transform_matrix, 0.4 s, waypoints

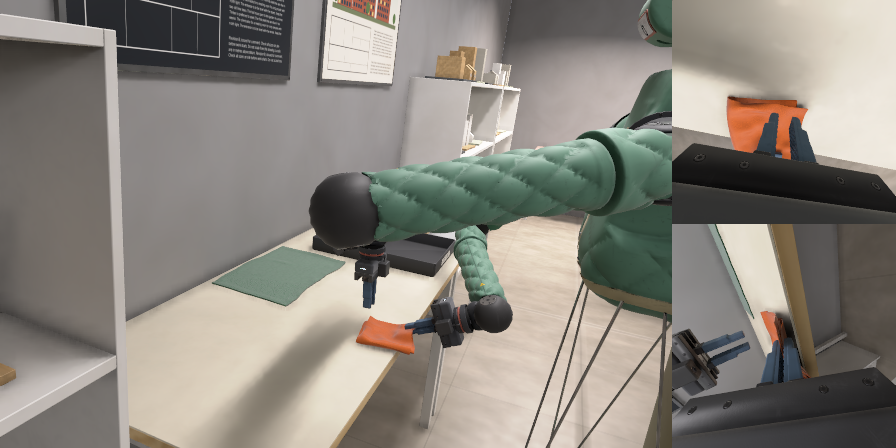R 515 65 22, 90 5 -43, -43 3 -90, 3. L 630 77 71, -6 0 -100, 2 -100 0, 17. Base. Camera 246 1229 618, 38 -88 -28, -91 -42 8
right matrix: 0.031 -0.428 0.903 0.515 -0.998 0.035 0.051 0.065 -0.054 -0.903 -0.426 0.022; gripper: 0.003
left matrix: 0.998 0.021 -0.058 0.630 0.021 -1.000 0.001 0.077 -0.058 -0.002 -0.998 0.071; gripper: 0.017
base: 0.000 0.000 0.000

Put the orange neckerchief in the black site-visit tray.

right matrix: 0.015 -0.744 0.669 0.554 -1.000 0.007 0.030 0.061 -0.027 -0.669 -0.743 0.120; gripper: 0.000
left matrix: 0.981 -0.192 -0.006 0.689 -0.192 -0.981 -0.002 0.196 -0.006 0.003 -1.000 0.131
base: 0.000 0.000 -0.001
